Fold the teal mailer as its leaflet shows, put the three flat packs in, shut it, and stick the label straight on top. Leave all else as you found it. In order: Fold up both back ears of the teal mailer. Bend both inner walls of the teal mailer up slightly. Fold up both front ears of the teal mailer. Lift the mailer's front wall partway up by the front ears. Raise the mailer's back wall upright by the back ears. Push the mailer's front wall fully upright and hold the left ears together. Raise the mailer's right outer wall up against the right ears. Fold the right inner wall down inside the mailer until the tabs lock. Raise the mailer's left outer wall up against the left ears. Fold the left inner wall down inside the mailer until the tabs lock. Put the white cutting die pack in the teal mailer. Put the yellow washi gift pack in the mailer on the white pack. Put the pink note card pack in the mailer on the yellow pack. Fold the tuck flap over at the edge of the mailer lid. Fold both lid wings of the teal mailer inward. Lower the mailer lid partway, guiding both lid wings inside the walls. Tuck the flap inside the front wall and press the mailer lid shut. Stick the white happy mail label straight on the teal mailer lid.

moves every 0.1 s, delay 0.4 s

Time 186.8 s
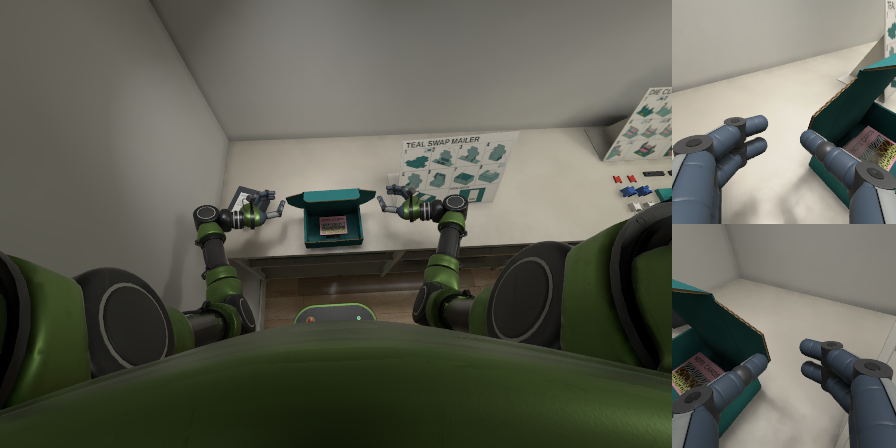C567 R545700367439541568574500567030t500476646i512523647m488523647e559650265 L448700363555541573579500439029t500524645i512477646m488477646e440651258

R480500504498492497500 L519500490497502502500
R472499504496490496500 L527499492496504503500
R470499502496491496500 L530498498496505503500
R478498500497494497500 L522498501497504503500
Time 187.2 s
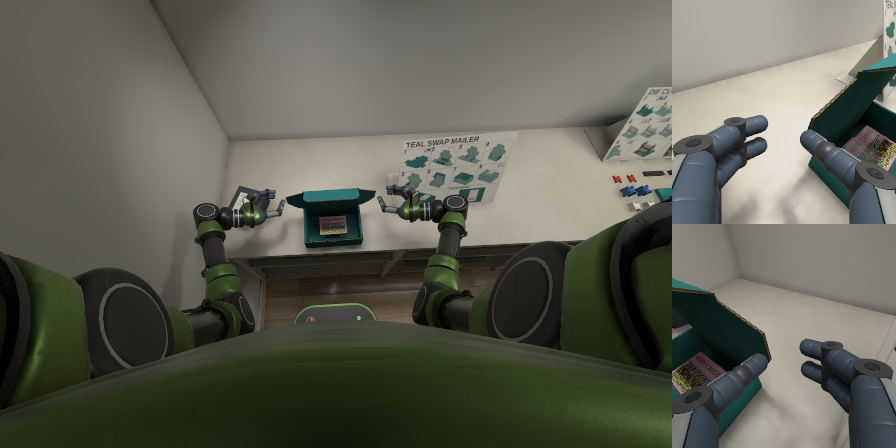C566 R545699367439540568574500567030t500476646i512523647m488523647e559651266 L448700363556541572579500439029t500524645i512477646m488477646e439650260

L513499501
R495499499
Rt500504500i500495500m500495500 Lt500496500i500503500m500504500
R499499499500499500500t500505500i500494500 Li500504500m500505500
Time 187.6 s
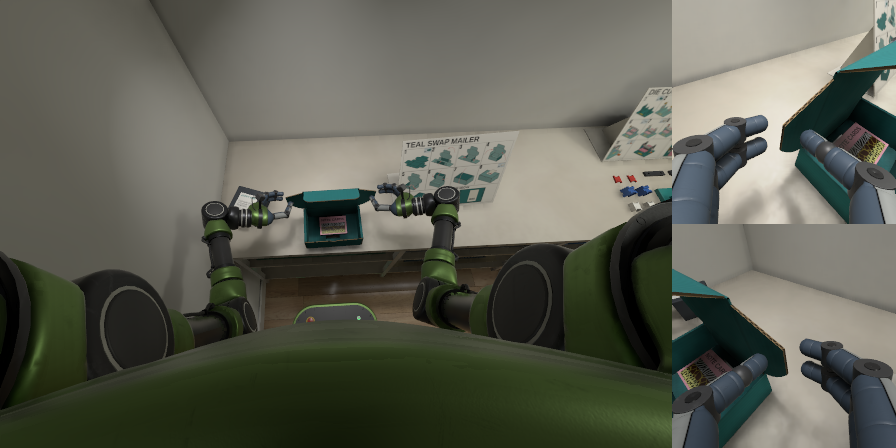C567 R535700368434546559567500574030t500476646i512523647m488523647e559650269 L457700362557546568576500435029t500524645i512477646m488477646e441651257

Rt500505500m500494500 Lt500496500
Rt500505500i500494500m500494500 Lt500496500i500504500m500505500
Rt500505500i500494500m500494500 Lt500496500i500504500m500505500
Rt500505500i500494500m500494500 Lt500496500i500504500m500499500
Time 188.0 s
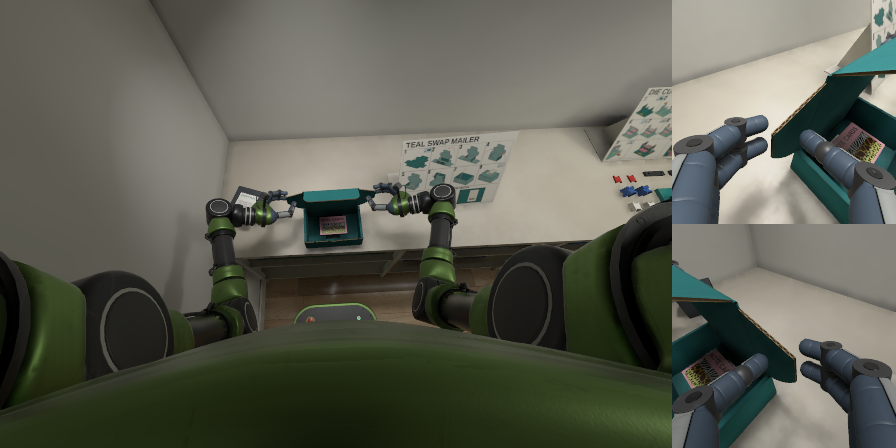C567 R534700368434547558566500575027t500478646i512521647m488521647e559650269 L458700362558547567576500435027t500522645i512478646m488479646e441651258

Rt500505500i500494500m500494500 Lt500496500i500504500m500499499
Rt500503500i500494500m500499500 Lt500496500i500504500m500498499
Rt500500499i500494500 Lt500496500i500504500m500499500
Ri500494500m500500499 Lt500496500i500504500
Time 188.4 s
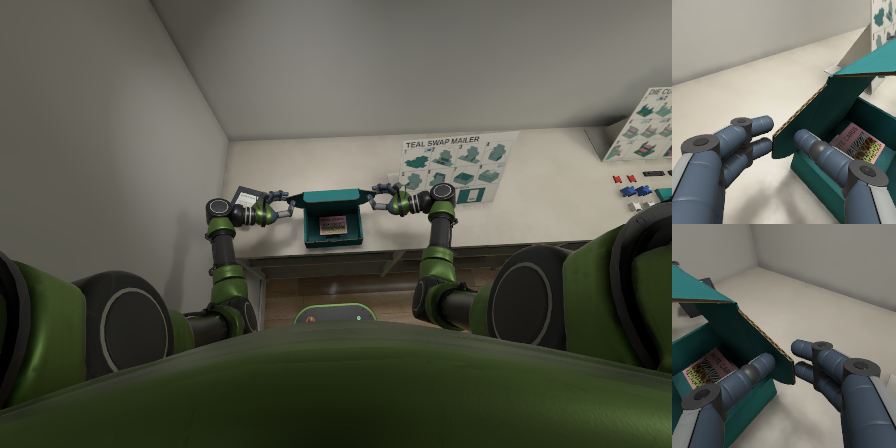C567 R534699368433547558565500576013t500484646i512513647m488514647e559650269 L458700362558547567576500435016t500517645i512483646m488483647e441651258

Rt500511496i500493497m500489496 Lt500496500i500504500
Rt500520491i500488493m500482493 Lt500496500i500504500m500499500
Rt500526486i500484489m500477489 Lt500496500i500504500
Rt500523487m500479490 Lt500496500i500499500
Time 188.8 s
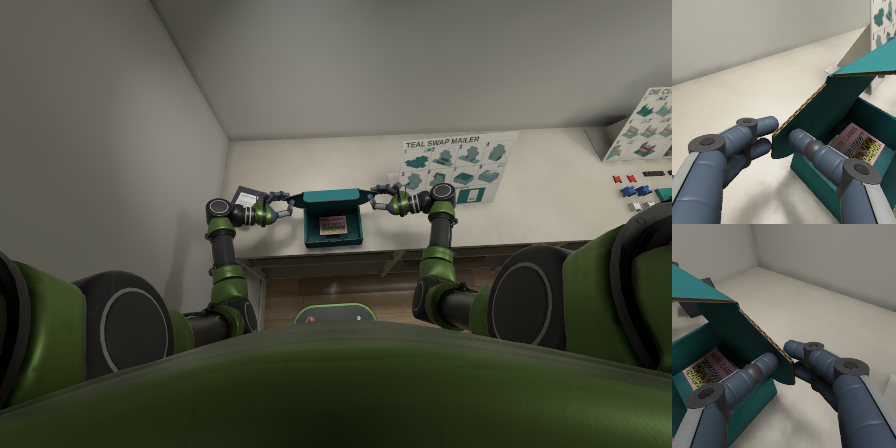C566 R534699368433547558565500576009t500485646i512508647m488514648e559650269 L458700362558547567576500434011t500513645i512487646m488481646e441651258

Rt500522488i500484491 Lt500496498i500503498m500504499
Rt500521489 Lt500487493i500511495m500512496
Lt500480487i500519491m500519493
Lt500480487i500521490m500518493
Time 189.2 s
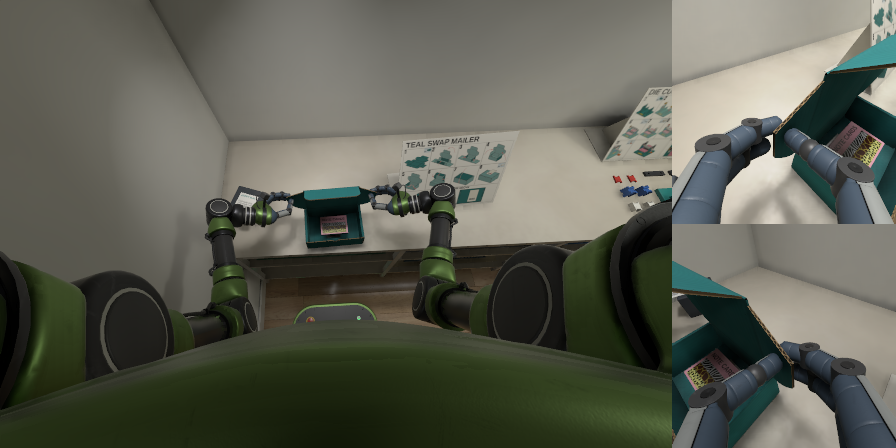C567 R534700368433547558565500576000t500491643i512504645m488510646e559650269 L458700362558547567576500434006t500508646i512490647m488480646e441651258

R500499499500501500500 Li500521490
R499500495500502500500 L501499497500499500500t500482490i500521489m500514494
R497500492500503500500 L504500493500498500500t500484492i500522488
R496500488500503500500 L506500491500497499500m500511496
